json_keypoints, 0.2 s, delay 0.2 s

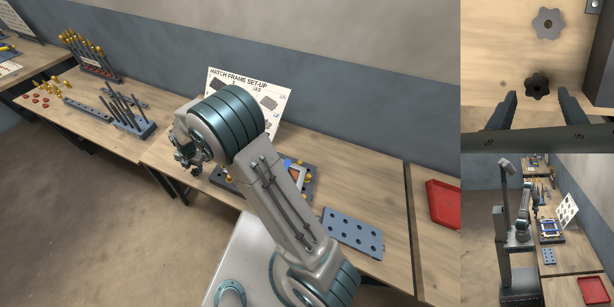R 248 494 58, 0 0 -100, 18 -98 0, 56. Base. Head 26 56. Camera -13 182 726, 50 25 -83, 44 -90 0
{"arm": {"points": [248.3, 494.8, 178.5, 241.6, 531.5, 58.3, 254.8, 457.0, 58.6]}, "base": [0.0, 0.0, 0.000], "head": [0.461, 0.976]}

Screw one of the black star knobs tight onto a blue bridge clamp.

{"arm": {"points": [248.5, 494.1, 166.6, 241.8, 531.1, 46.6, 255.0, 456.6, 46.7]}}
